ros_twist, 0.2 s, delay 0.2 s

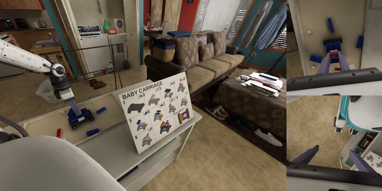R 242 -185 285, 0 0 -100, 0 100 0, 128. L 262 605 86, 0 0 -100, -27 -96 0, 30. Base. Head 35 38. Camera 140 49 530, 65 45 -61, 57 -82 0

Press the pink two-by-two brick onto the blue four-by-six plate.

right_twist: {linear: {x: 0.000, y: 0.000, z: 0.000}, angular: {x: 0.00, y: 0.00, z: 0.00}}
right_gripper: {position: 0.128}
left_twist: {linear: {x: 0.000, y: 0.000, z: -0.017}, angular: {x: 0.00, y: 0.00, z: 0.00}}
left_gripper: {position: 0.000}
cmd_vel: {linear: {x: 0.000, y: 0.000}, angular: {z: 0.00}}
head: {pan: 0.00, tilt: 0.00}
